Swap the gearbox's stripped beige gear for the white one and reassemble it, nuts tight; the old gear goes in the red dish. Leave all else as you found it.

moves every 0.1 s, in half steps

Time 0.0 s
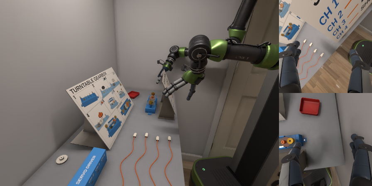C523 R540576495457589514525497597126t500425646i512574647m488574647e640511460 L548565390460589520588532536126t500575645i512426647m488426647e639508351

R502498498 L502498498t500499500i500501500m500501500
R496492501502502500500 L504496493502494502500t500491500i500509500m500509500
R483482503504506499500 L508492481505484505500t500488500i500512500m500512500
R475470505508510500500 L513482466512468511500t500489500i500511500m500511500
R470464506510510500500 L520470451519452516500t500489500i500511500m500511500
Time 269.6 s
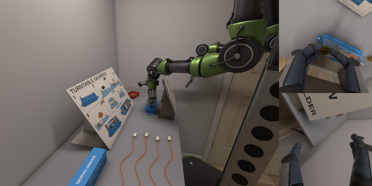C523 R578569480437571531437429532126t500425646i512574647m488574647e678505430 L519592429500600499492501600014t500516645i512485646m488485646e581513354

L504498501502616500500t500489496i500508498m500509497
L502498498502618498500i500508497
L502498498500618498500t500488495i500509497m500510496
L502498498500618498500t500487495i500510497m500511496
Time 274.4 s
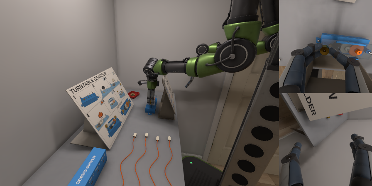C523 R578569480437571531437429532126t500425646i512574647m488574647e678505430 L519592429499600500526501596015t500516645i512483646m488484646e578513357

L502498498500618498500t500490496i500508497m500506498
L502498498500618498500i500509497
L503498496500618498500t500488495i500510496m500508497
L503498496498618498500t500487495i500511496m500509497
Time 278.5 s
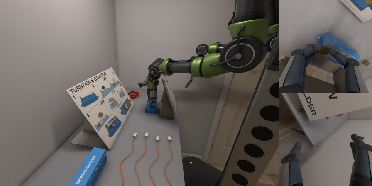C523 R578569480437571531437429532126t500425646i512574647m488574647e678505430 L519592430500600499477500597014t500515645i512484646m488484646e581513353

L504500499500610500500
L502498498502618500500
L503498496502620500500
L503498496500620498500
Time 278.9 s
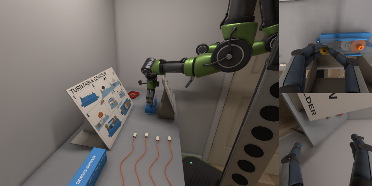C523 R578569480437571531437429532126t500425646i512574647m488574647e678505430 L519592429499600500541500591014t500515645i512484646m488484646e576514359

L503500496500620498500
L501500496498620498500
L501498496500620498500
L501498496498618500500
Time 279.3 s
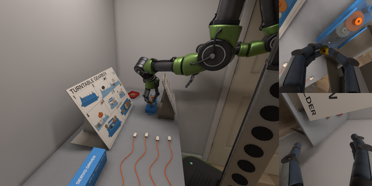C523 R578569480437571531437429532126t500425646i512574647m488574647e678505430 L520592429499600501590500543014t500515645i512484646m488484646e567514367

L501498496498618500500
L500498498498602500500
L500498498498566498500
hold
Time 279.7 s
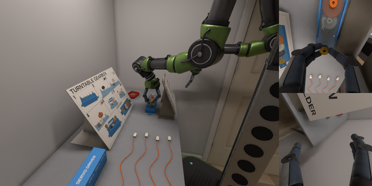C523 R578569480437571531436429532126t500425646i512574647m488574647e678505430 L520592429500600501599500485013t500515645i512484646m488484646e562513372

hold
hold
hold
L500498500500498500500t500492497i500506498m500506498
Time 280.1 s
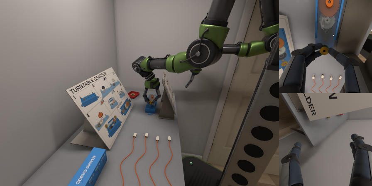C523 R578569480437571531437429532126t500425646i512574647m488574647e678505430 L520592429501600500598499482014t500515645i512484646m488484646e561513373

L500498500500488500500t500499500i500501500m500501500
L500500500500448502500t500501500i500499500m500499500
L500500500500406502500t500502500i500497500m500497500
L502500502500374500500t500503500i500496500m500496500
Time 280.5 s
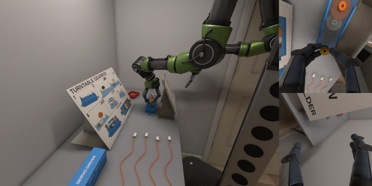C523 R578569480437571531437429532126t500425646i512574647m488574647e678505430 L519592429500600500599500515019t500518645i512482646m488482646e563514371

L502498500502364500500t500505500i500494500m500495500
L500498500502360500500t500505500
L500498498502360500500
L500500500502360500500i500499500
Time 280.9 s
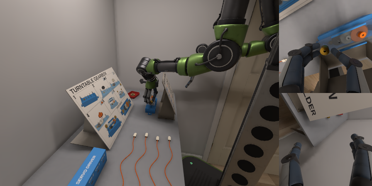C523 R578569480437571531437429532126t500425646i512574647m488574647e678505430 L519592429500600499565501576028t500523645i512478646m488478646e572514363

L500500500502362500500
L500500500502368502500
L500500498500378502500
L500498498502404502500
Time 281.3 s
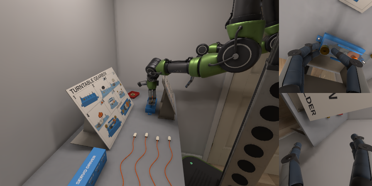C523 R578569480437571531437429532126t500425646i512574647m488574647e678505430 L519592429501600499483501599029t500524645i512477646m488478646e580513355

L500498500502442502500
hold
hold
hold
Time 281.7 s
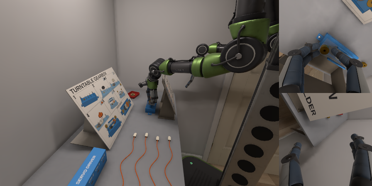C523 R578569479437571531437429531126t500425646i512574647m488574647e678505430 L519592429500600500466500594029t500524645i512477646m488478646e581512352

hold
Lt500495500i500508500m500505500
Li500510500
Lt500495500i500505500
Lt500495500i500499500m500505500
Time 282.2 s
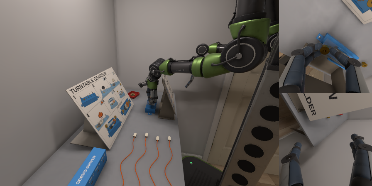C523 R578569479437571531437429531126t500425646i512574647m488574647e678505430 L519592429500600500467500594020t500519645i512483647m488482646e581512352

Lt500495500i500499499m500505500
Lt500498499i500504499m500501499
Lt500493497i500508498m500506498
Lt500488495i500512497m500510496
L500500498500520500500t500488495
L500500498500556500500t500488495
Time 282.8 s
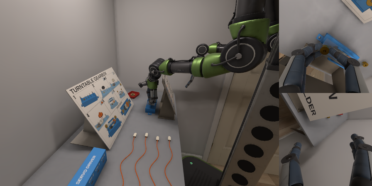C523 R578569479437571531437429531126t500425646i512574647m488574647e678505430 L519592429500600500472500596016t500517645i512484647m488484646e581512352

L502500498500590500500m500509497
L502500500502610500500t500486494i500512496m500510496
L502500500502616500500
L502500498502618498500
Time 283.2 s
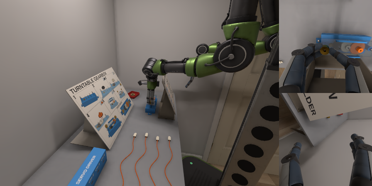C523 R578569480437571531437429532126t500425646i512574647m488574647e678505430 L519592429499600500524501597015t500517645i512484647m488485646e578513357

L502498498500620498500
L502498498500620498500
L500500498500620498500
L500500498500620498500
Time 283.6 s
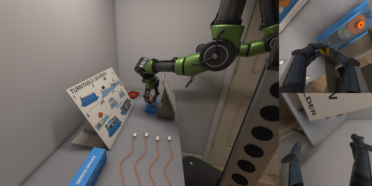C523 R578569480437571531437429531126t500425646i512574647m488574647e678505430 L519592429499600501586500552015t500517645i512484647m488485646e570514365

L500498498498620498500
L502498498498620500500
L502498498498602500500
L502498498498566498500
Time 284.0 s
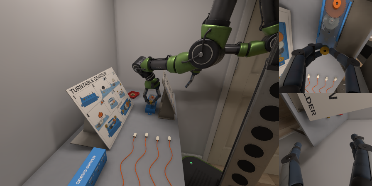C523 R578569480437571531436429531126t500425646i512574647m488574647e678505430 L519592429499600501599501489015t500517645i512484647m488485646e563514371

hold
hold
hold
hold
L502498500500498500500t500492497i500507497m500505498
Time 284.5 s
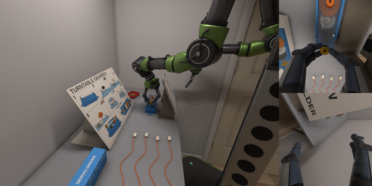C523 R578569480437571531436429531126t500425646i512574647m488574647e678505430 L519592429500600500598500482015t500517645i512484647m488485646e561513373

L502498500500488500500t500499500i500501500m500501500
L502500500500450502500t500501500i500499500m500499500
L502500502500406502500t500503500i500498500m500498500
L502500502500374500500t500503500i500496500m500497500
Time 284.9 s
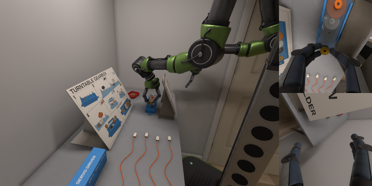C523 R578569480437571531436429532126t500425646i512574647m488574647e678505430 L519592429499600500600501505019t500519645i512483647m488482646e563514371

L502498500502362500500t500503500i500496500m500497500
L500498500502360500500
L500498498502360500500i500497500m500498500
L500500500502360500500t500502500m500498500
